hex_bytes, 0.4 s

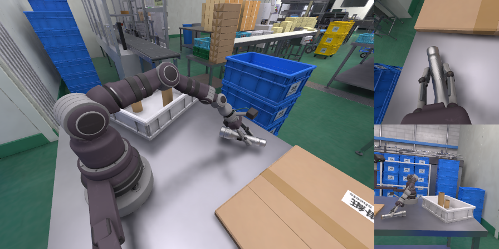R 227 361 363, 67 73 -15, -42 20 -88, 29. Camera 1197, 0 64 77, 100 0 0

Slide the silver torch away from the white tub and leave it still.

8107598AC85F7E6782CE8
